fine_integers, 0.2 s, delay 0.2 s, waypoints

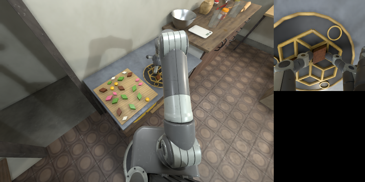R 733 33 35, 5 -1 -100, 98 -19 5, 32, tips 0 -29 176, 30 117 164, 0 26 178, -30 114 166. Camera 9 161 784, 53 4 -84, 7 -100 0
73275,3334,3494,23960,19721,543,3153,0,-2899,17557,3034,11709,16365,0,2584,17787,-3034,11355,16573

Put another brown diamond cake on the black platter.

73321,3312,3499,24039,19613,558,3205,0,-3050,17558,3034,11859,16271,0,2594,17793,-3034,11360,16568
